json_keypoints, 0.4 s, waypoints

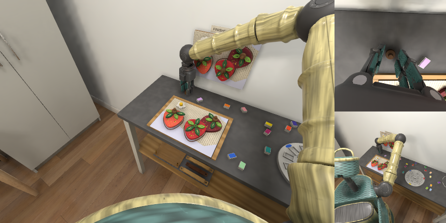R 852 -231 33, 4 -7 -100, -82 -57 0, 37. Base. Head -8 46. Camera 130 -12 611, 69 -10 -72, -14 -99 0
{"arm": {"points": [846.7, -222.8, 152.4, 875.4, -215.0, 32.7, 828.8, -247.5, 32.9]}, "base": [0.0, 0.0, 0.000], "head": [-0.138, 0.802]}

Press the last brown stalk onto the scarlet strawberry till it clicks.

{"arm": {"points": [846.6, -222.7, 150.2, 875.3, -215.4, 30.4, 828.7, -248.0, 30.8]}}
